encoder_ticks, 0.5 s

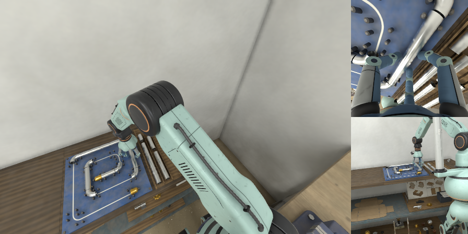R joints -21 45 86 -5 41 114, 514 207 832, 0 0 -100, 1 -100 0, 41, tips 0 -28 147, 25 14 147, -25 14 147. Torso joints 276. Base. Camera 45 173 1528, 63 -32 -71, -45 -89 0
1807,2565,3027,1994,2517,3346,41,0,-28,147,25,14,147,-25,14,147,276,0,0,2048

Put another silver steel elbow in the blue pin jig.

1834,2521,3028,2009,2560,3331,51,0,-34,147,29,17,147,-29,17,147,276,0,0,2048
